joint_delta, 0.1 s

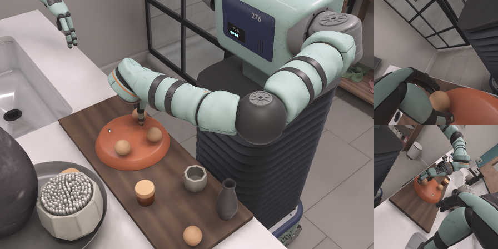R joints 103 88 -90 93 -64 85 88, 481 -298 197, 0 0 -100, 7 100 0, 81, tips 13 -10 103, 18 89 104, 3 90 105. L joints 90 36 -77 92 135 -71 -34, 420 -46 61, 0 1 -100, 48 88 1, 44, tips 13 -10 104, 18 -67 105, 3 -68 105. Torso joints 228. Base. Camera 771 604 696, -45 -58 -68, -79 61 0

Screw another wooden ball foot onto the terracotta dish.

R499500500499500501498500t500500500 L544560426621269711814505t499502500i500497500m500498500 B500500500
